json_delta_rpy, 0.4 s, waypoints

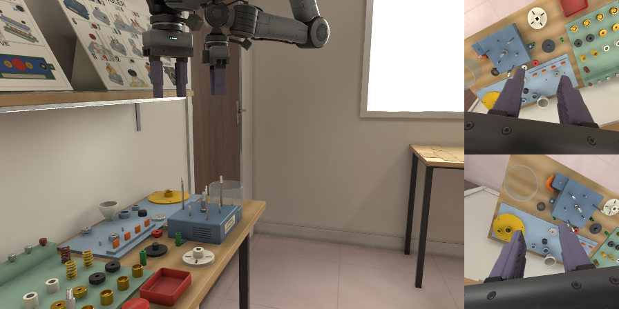R 190 -145 377, 0 0 -100, -57 82 0, 45. L 191 145 377, 1 0 -100, 57 82 0, 44. Base. Camera -173 819 383, 31 -93 -19, -95 -31 -1

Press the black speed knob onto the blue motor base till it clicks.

{"right": {"position": {"x": -0.2, "y": -0.1, "z": -98.3}}, "left": {"position": {"x": -0.2, "y": 0.1, "z": -97.7}}, "base": {"forward": 0.1, "left": -0.1, "turn_left": 0.0}}
